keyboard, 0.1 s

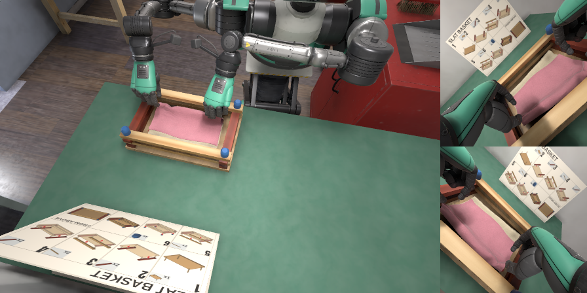R -202 600 507, 4 99 12, -6 12 -99, 11, tips 15 28 124, 15 65 125, 6 44 74, -10 41 66, -21 39 60. L -13 598 457, 3 100 9, 40 -9 91, 12, tips 15 -28 125, 15 -66 126, 6 -44 75, -10 -40 66, -21 -40 59. Base. Camera 1511, 1 88 48, 100 -1 0

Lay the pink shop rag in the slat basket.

R> a1 r6 s1 z4 L> r6 s1 z3
